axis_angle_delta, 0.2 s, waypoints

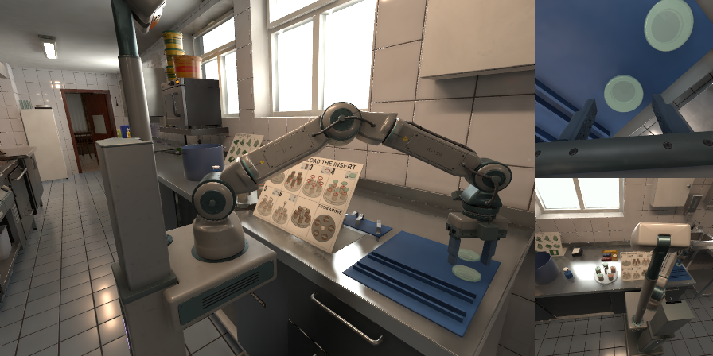R 512 -479 55, 0 0 -100, 76 -65 0, 71. Base. Camera -233 -610 429, 59 76 -25, 78 -62 -3

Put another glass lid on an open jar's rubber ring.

position: 0.1 0.1 -2.6; rotation: -0.37 0.48 -0.79 0.5
base: 0.0 0.0 0.0
